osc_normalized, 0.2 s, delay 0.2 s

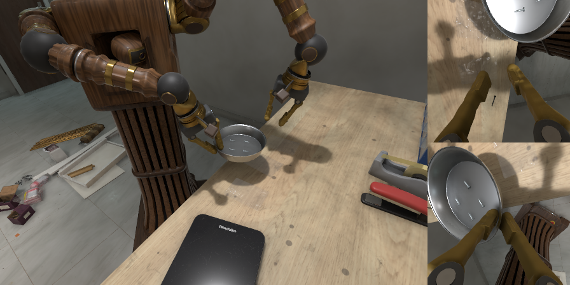R 416 252 96, -8 41 -91, 16 -89 -42, 4. L 350 443 123, -15 -26 -95, -40 -87 30, 28. Camera 916 208 499, -79 6 -61, 12 99 -6

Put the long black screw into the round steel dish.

[0.000, 0.000, 0.000, 0.000, 0.000, 0.000, 1.00, -0.170, 0.095, -0.083, 0.117, -0.006, -0.182, 0.44]
